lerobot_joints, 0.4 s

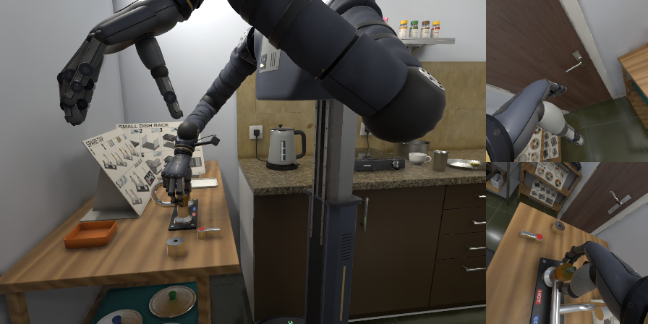R joints 26 51 -71 115 34 -41 13, 368 -114 84, -1 0 -100, 58 81 -1, 41, tips 15 19 124, 24 75 126, 7 75 125, -10 40 65, -22 39 59. L joints 23 51 0 120 50 -96 23, 494 359 376, 0 0 -100, -100 0 0, 96, tips 15 12 123, 21 -106 124, 4 -106 125, -13 -107 122, -28 -104 102. Torso joints 911. Base. Camera 491 762 392, -34 -91 -22, -94 35 -1
{"right_j1.pos": 26.2, "right_j2.pos": 50.6, "right_j3.pos": -70.8, "right_j4.pos": 115.1, "right_j5.pos": 34.4, "right_j6.pos": -41.1, "right_j7.pos": 12.8, "right_grip.pos": 42, "right_thumb_x.pos": 15.0, "right_thumb_y.pos": 18.9, "right_thumb_z.pos": 124.5, "right_index_x.pos": 24.1, "right_index_y.pos": 74.5, "right_index_z.pos": 125.9, "right_middle_x.pos": 6.6, "right_middle_y.pos": 74.8, "right_middle_z.pos": 125.3, "right_ring_x.pos": -9.6, "right_ring_y.pos": 40.1, "right_ring_z.pos": 65.5, "right_little_x.pos": -21.7, "right_little_y.pos": 39.1, "right_little_z.pos": 59.3, "left_j1.pos": 23.4, "left_j2.pos": 51.1, "left_j3.pos": 0.4, "left_j4.pos": 120.4, "left_j5.pos": 49.7, "left_j6.pos": -96.4, "left_j7.pos": 23.3, "left_grip.pos": 100, "left_thumb_x.pos": 15.0, "left_thumb_y.pos": 12.0, "left_thumb_z.pos": 123.1, "left_index_x.pos": 21.1, "left_index_y.pos": -105.6, "left_index_z.pos": 124.2, "left_middle_x.pos": 4.0, "left_middle_y.pos": -106.2, "left_middle_z.pos": 125.3, "left_ring_x.pos": -12.6, "left_ring_y.pos": -106.9, "left_ring_z.pos": 121.5, "left_little_x.pos": -28.2, "left_little_y.pos": -104.4, "left_little_z.pos": 102.2, "t1.pos": 910.8, "forward.pos": 0.0, "left.pos": 0.0, "turn_left.pos": 0.0}

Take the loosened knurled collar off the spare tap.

{"right_j1.pos": 3.8, "right_j2.pos": 34.7, "right_j3.pos": -53.4, "right_j4.pos": 120.1, "right_j5.pos": -7.7, "right_j6.pos": -71.8, "right_j7.pos": 58.0, "right_grip.pos": 42, "right_thumb_x.pos": 14.9, "right_thumb_y.pos": 19.1, "right_thumb_z.pos": 124.4, "right_index_x.pos": 24.1, "right_index_y.pos": 74.4, "right_index_z.pos": 125.9, "right_middle_x.pos": 6.6, "right_middle_y.pos": 74.9, "right_middle_z.pos": 125.3, "right_ring_x.pos": -9.6, "right_ring_y.pos": 40.3, "right_ring_z.pos": 65.1, "right_little_x.pos": -21.5, "right_little_y.pos": 39.1, "right_little_z.pos": 59.3, "left_j1.pos": 23.4, "left_j2.pos": 51.1, "left_j3.pos": 0.4, "left_j4.pos": 120.3, "left_j5.pos": 49.7, "left_j6.pos": -96.4, "left_j7.pos": 23.2, "left_grip.pos": 100, "left_thumb_x.pos": 15.0, "left_thumb_y.pos": 11.9, "left_thumb_z.pos": 123.1, "left_index_x.pos": 21.1, "left_index_y.pos": -105.6, "left_index_z.pos": 124.2, "left_middle_x.pos": 4.0, "left_middle_y.pos": -106.2, "left_middle_z.pos": 125.3, "left_ring_x.pos": -12.6, "left_ring_y.pos": -106.9, "left_ring_z.pos": 121.5, "left_little_x.pos": -28.2, "left_little_y.pos": -104.3, "left_little_z.pos": 102.2, "t1.pos": 910.9, "forward.pos": 0.2, "left.pos": -0.1, "turn_left.pos": 0.0}
